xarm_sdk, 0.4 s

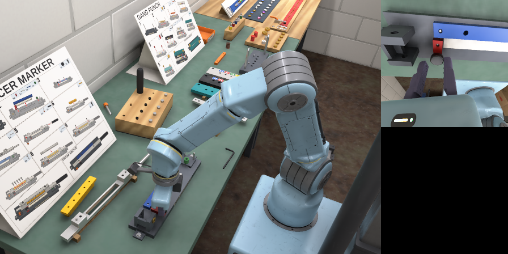R 378 237 910, 0 0 -100, 30 -95 0, 31. Base. Camera 85 862 1717, 28 -73 -62, -90 -42 9
arm.set_servo_cartesian([378.0, 237.3, 910.3, -179.7, 0.1, 17.6])
arm.set_gripper_position(370)
base.move(0.0, 0.0, 0.0)

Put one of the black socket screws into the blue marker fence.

arm.set_servo_cartesian([420.3, 190.3, 930.5, -179.7, 0.0, 42.0])
base.move(0.0, -0.1, 0.0)
